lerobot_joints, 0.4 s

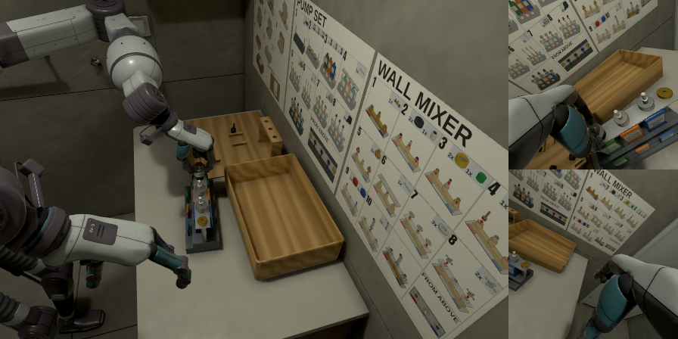R joints 61 60 -17 125 60 -99 38, 613 -354 1210, 1 0 -100, 100 0 1, 119, tips 21 -14 152, 30 130 154, 6 130 154. L joints 112 41 -102 115 52 -76 85, 693 80 1043, -2 3 -100, -100 -5 2, 14, tips 23 -34 153, 23 -81 155, 9 -56 79. Torso joints 514. Camera 765 -637 1711, 10 72 -69, 99 -11 2
{"right_j1.pos": 61.3, "right_j2.pos": 60.4, "right_j3.pos": -16.6, "right_j4.pos": 124.7, "right_j5.pos": 60.4, "right_j6.pos": -99.0, "right_j7.pos": 38.2, "right_grip.pos": 100, "right_thumb_x.pos": 21.3, "right_thumb_y.pos": -13.7, "right_thumb_z.pos": 151.9, "right_index_x.pos": 29.9, "right_index_y.pos": 129.7, "right_index_z.pos": 153.6, "right_middle_x.pos": 5.8, "right_middle_y.pos": 130.3, "right_middle_z.pos": 154.5, "left_j1.pos": 111.7, "left_j2.pos": 41.0, "left_j3.pos": -101.6, "left_j4.pos": 115.4, "left_j5.pos": 52.0, "left_j6.pos": -76.1, "left_j7.pos": 84.6, "left_grip.pos": 12, "left_thumb_x.pos": 22.6, "left_thumb_y.pos": -34.1, "left_thumb_z.pos": 153.5, "left_index_x.pos": 23.2, "left_index_y.pos": -81.3, "left_index_z.pos": 154.9, "left_middle_x.pos": 8.8, "left_middle_y.pos": -56.0, "left_middle_z.pos": 78.6, "t1.pos": 514.2}

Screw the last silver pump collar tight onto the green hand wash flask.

{"right_j1.pos": 61.4, "right_j2.pos": 60.3, "right_j3.pos": -16.7, "right_j4.pos": 124.6, "right_j5.pos": 60.4, "right_j6.pos": -99.0, "right_j7.pos": 38.2, "right_grip.pos": 100, "right_thumb_x.pos": 21.2, "right_thumb_y.pos": -13.5, "right_thumb_z.pos": 151.9, "right_index_x.pos": 30.0, "right_index_y.pos": 129.5, "right_index_z.pos": 153.6, "right_middle_x.pos": 5.7, "right_middle_y.pos": 130.2, "right_middle_z.pos": 154.5, "left_j1.pos": 111.2, "left_j2.pos": 41.0, "left_j3.pos": -101.7, "left_j4.pos": 115.3, "left_j5.pos": 51.4, "left_j6.pos": -75.9, "left_j7.pos": 84.7, "left_grip.pos": 0, "left_thumb_x.pos": 23.6, "left_thumb_y.pos": -46.1, "left_thumb_z.pos": 150.5, "left_index_x.pos": 24.2, "left_index_y.pos": -69.3, "left_index_z.pos": 152.0, "left_middle_x.pos": 8.8, "left_middle_y.pos": -56.1, "left_middle_z.pos": 78.7, "t1.pos": 514.2}
